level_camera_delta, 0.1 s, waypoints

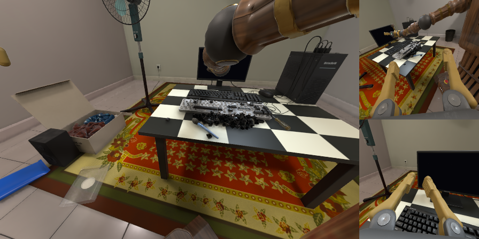R 162 68 758, -7 -7 99, 96 27 9, 19. L -297 9 182, 93 12 35, 37 -12 -92, 100. Camera 700, 0 53 85, 100 0 0

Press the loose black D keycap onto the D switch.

R522537467498527509500 L500500500500500500500
